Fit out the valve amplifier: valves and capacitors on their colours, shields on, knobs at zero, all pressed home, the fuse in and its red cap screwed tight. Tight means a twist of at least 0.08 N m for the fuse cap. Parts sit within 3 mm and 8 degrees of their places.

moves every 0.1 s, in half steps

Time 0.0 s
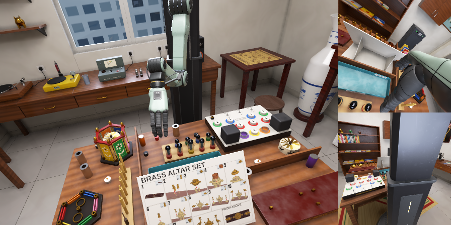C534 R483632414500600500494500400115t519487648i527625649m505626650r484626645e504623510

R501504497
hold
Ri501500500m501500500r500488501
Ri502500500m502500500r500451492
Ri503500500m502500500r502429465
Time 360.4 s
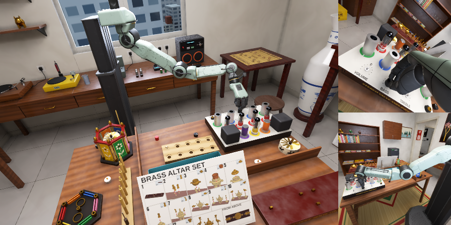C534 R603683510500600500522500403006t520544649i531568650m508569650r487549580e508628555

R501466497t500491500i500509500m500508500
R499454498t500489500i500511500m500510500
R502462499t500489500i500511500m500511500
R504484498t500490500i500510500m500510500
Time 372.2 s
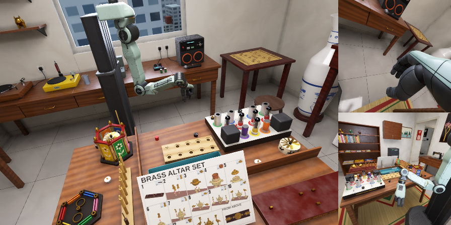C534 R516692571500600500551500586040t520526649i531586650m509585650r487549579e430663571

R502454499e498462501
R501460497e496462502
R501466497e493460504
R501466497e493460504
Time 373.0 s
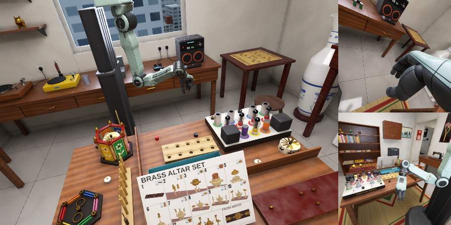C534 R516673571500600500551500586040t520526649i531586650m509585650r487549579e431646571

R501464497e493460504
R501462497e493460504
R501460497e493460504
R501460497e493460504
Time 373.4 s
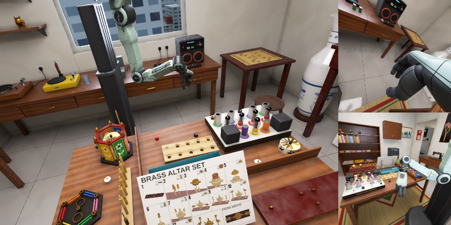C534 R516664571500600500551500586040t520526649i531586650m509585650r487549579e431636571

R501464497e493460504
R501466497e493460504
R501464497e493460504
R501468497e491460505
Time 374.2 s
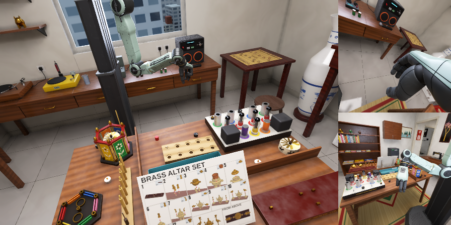C534 R516653571500600500551500586040t520526649i531586650m509585650r487549579e430622571

hold
hold
B500500499
B502500495
B505500488
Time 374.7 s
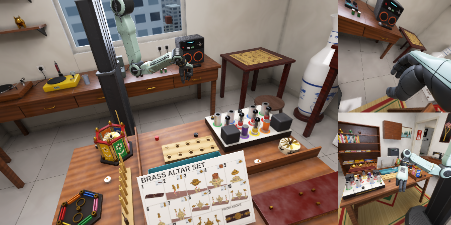C534 R517652570500600500552500586040t520526649i531586650m509585650r487549579e431622571

B508500481
R505504497 B511499475
B513499469
R505504497 B515499465
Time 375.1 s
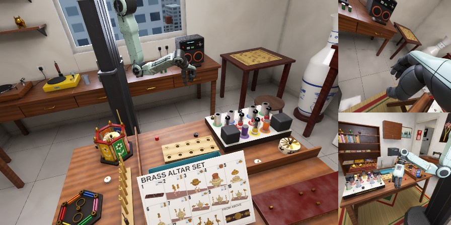C534 R521652559500600500560500580040t520526649i531586650m509585650r487549579e435622569

B518499459
B520499453
B521499449
B523499445
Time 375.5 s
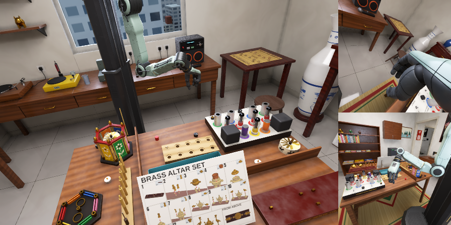C534 R527653541500600500572500570040t520526649i531586650m509585650r487549579e443622564

B524499441
B525499439
R499502494 B526498436
B526498435
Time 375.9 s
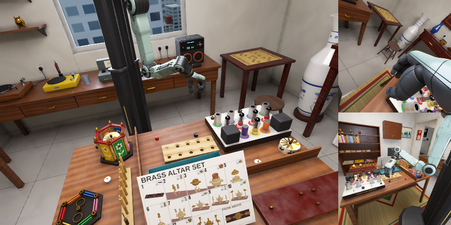C534 R531653517500600500584500554040t520526649i531586650m509585650r487549579e453622556

B526498437
B526498438
B525498438
B524498441
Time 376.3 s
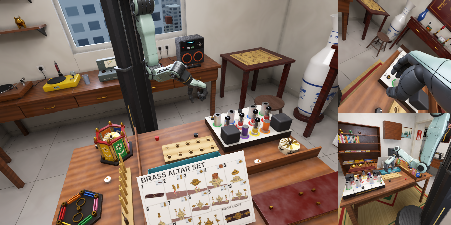C534 R529653492500600500593500536040t520526649i531586650m509585650r487549579e460622547

B523499445
B521499449
B520499450
B518499455
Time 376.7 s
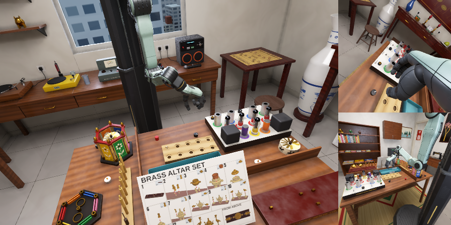C534 R521652472501600500598499520040t520526649i531586650m509585650r487549579e466622537

B516499461
B513499467
B510499473
B507499479
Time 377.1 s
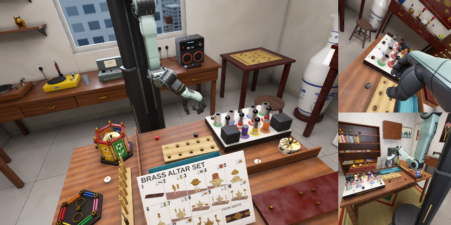C534 R519652462500600500599500511040t520526649i531586650m509585650r487549579e468622531

B504499485
R508504502 B502499491
hold
hold
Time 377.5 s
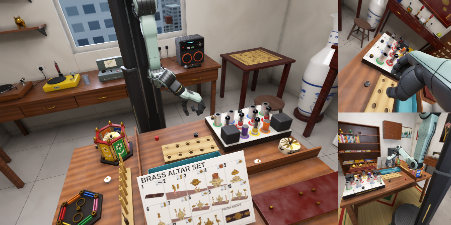C534 R519653461500600500600500509040t520526649i531586650m509585650r487549579e468622530

hold
hold
hold
hold
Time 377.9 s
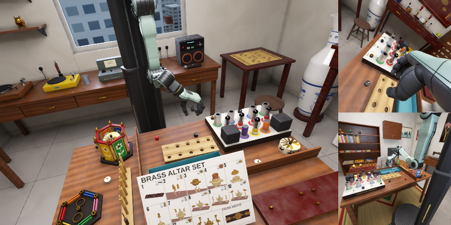C534 R518653461500600500600500509040t520526649i531586650m509585650r487549579e468622530

hold
hold
R500510500500494500500 B500500500
R504520503500488500500
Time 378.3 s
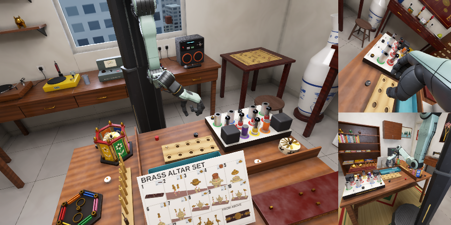C534 R518654461500600500599500512040t520526649i531586650m509585650r487549579e468622530

R506536508500480500500
R508546511500472500500
R509552513500466500500
R507556514500464500500
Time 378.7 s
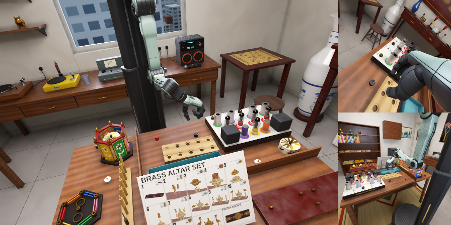C534 R519664464500600500594500534040t520526649i531586650m509585650r487549579e469622528

R507556514500464500500
R507556514500464500500
R507556514500464500500
R508554516502466499500
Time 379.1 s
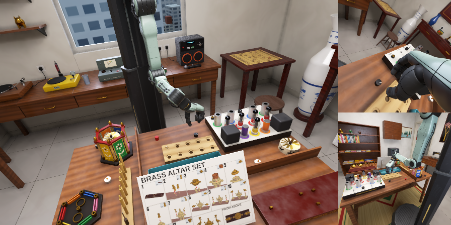C534 R521676468500600500581500559040t520526649i531586650m509585650r487549579e470622525

R507554514500466500500
R507556514500464500500
R507556514500464500500
R507556514500466500500
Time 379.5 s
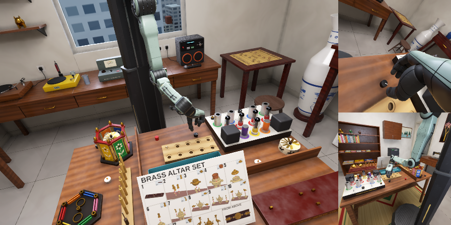C534 R522688471500600500561500579040t520526649i531586650m509585650r487549579e473621521

R509552513500466500500
R507548514500468500500
R506536508500478500500
R503524505500486500500
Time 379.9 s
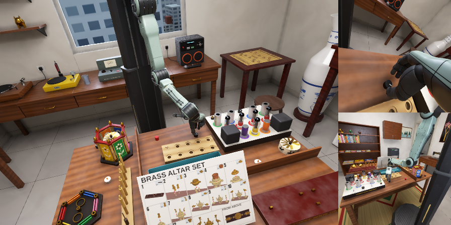C534 R524696474500600500544500590040t520526649i531586650m509585650r487549579e476620517

R503512501
R502506499
R501504497500500500500
hold
Rt500503500m500497500
R501512497t500502500i500501501m500499500
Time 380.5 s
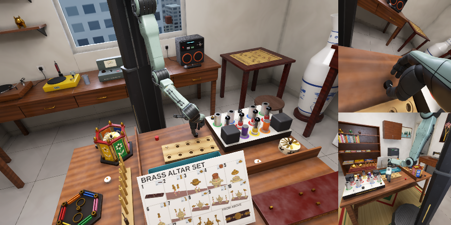C534 R524697474500600500542500591040t520527649i531586650m509585650r487549579e477620516

R500522496t500508499i499498500m499496499r500500499
R500528496t500501500i500499500m500499500r500500501
R501530497m500499500
R502528499t500498500i500498500r500500501
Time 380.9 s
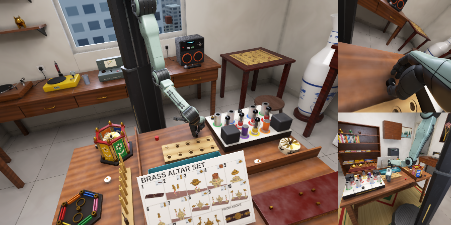C534 R523702474500600500542500591034t520530649i531585650m508582650r487549580e478620514

R502520499
hold
R501506497
hold
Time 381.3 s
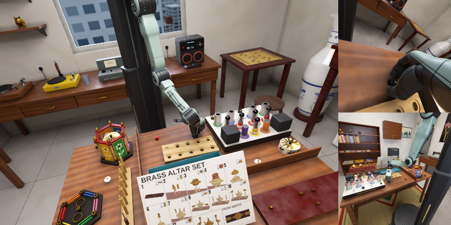C534 R523705474500600500542500591034t520530648i530583650m508582650r487549580e478619514

hold
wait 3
R504504498
hold
hold
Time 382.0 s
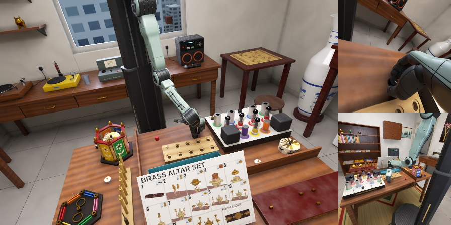C534 R524705474500600500542500591034t520530648i530583650m508582650r487549580e478619514

hold
Rt500503500i500497500m500496500
Rt500504500i500496500m500494500
Rt500504500i500496500
Rt500504500i500496500m500494500
Rt500504500i500496500m500494500
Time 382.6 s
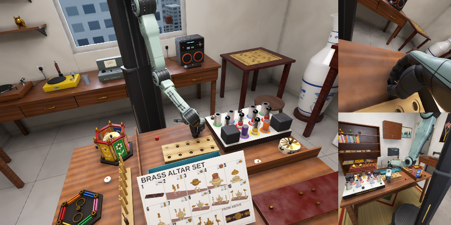C534 R524705474500600500542500591025t520534648i530578650m508576650r487549580e478619514

Ri500496500m500494500
Rt499499500i500495500m500500499
R500504500t500501500i500499500m500498499
Rt500509498i500498499m500495498r500500498
